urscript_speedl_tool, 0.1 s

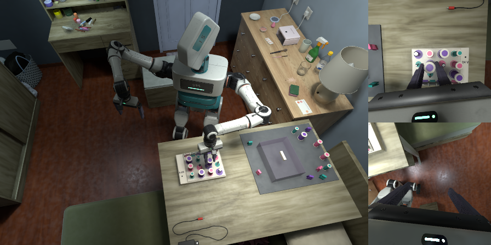R -331 1124 715, 0 100 0, -98 0 22, 128. L 143 1222 452, 8 97 -23, -95 0 -30, 37. Base. Camera 1375, -1 86 50, 100 1 0

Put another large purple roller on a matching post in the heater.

speedl(in_tool([0.000, 0.000, 0.000, 0.00, 0.00, 0.00]), a=5) # right
rq_move(0) # right
speedl(in_tool([-0.027, 0.003, 0.091, 0.00, 0.00, 0.00]), a=5) # left
rq_move(202) # left
set_base([0.000, 0.000, 0.00])
